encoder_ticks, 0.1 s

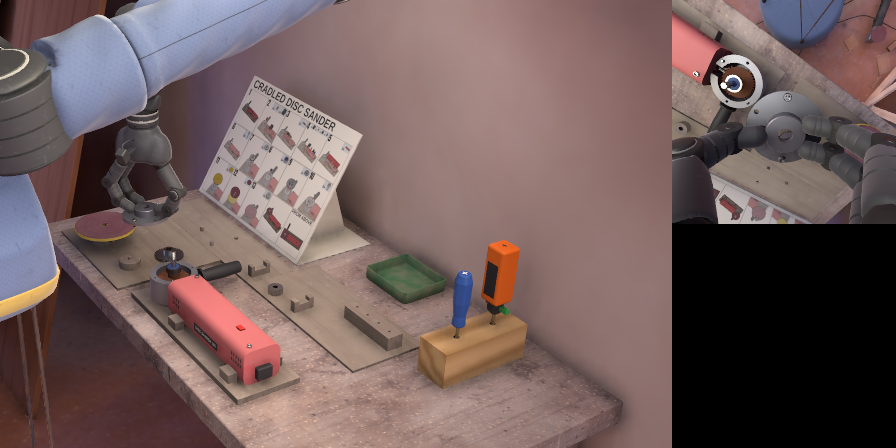R joints 104 5 -111 121 -67 2 93, 518 118 150, 0 -1 -100, -35 94 -1, 34, tips 0 -29 158, 15 28 160, -15 27 160. Torso joints 780. Base. Camera -508 -1361 1026, 65 62 -45, 71 -71 5
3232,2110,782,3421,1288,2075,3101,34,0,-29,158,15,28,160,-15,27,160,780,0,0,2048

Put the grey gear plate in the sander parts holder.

3226,2060,764,3371,1317,2074,2915,19,0,-18,154,15,17,156,-15,17,156,779,0,0,2048
